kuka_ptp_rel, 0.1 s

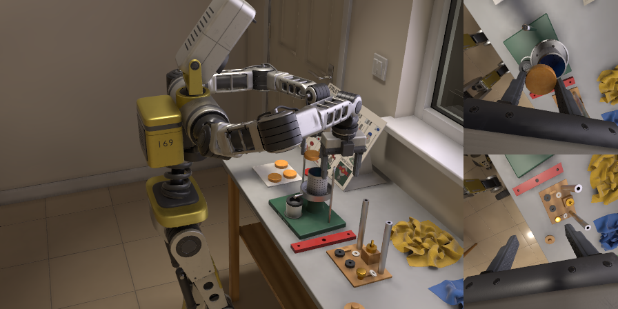R joints -20 119 27 113 -63 83 -46, 370 -335 322, 0 0 -100, 98 -18 0, 80. L joints 88 0 -82 80 -93 98 132, 419 -72 243, -1 1 -100, 79 -61 -1, 50. Torso joints 466. Base. Camera -305 -1435 1074, 27 83 -48, 95 -31 -1

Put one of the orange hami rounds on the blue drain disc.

R: PTP_REL {A1 0.05, A2 -0.09, A3 -0.05, A4 0.01, A5 -0.04, A6 0.02, A7 -0.04}
L: PTP_REL {A1 -0.66, A2 -1.15, A3 -0.73, A4 -1.96, A5 -0.75, A6 -0.98, A7 -1.70}
L: GRIP(48.7)
